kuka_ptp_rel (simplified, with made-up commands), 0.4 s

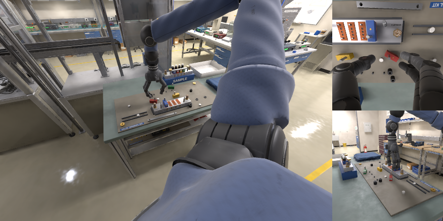R joints -30 123 20 118 -65 19 76, 612 -514 110, -1 -1 -100, 50 87 -1, 64, tips 0 -44 176, 15 42 178, -15 43 178. Torso joints 597. Base. Head -48 44. Camera 109 -69 586, 48 -53 -70, -74 -67 0

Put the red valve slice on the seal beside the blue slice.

PTP_REL {A1 -3.60, A2 0.85, A3 2.58, A4 -2.28, A5 0.40, A6 -0.07, A7 22.72}
GRIP(64.4)
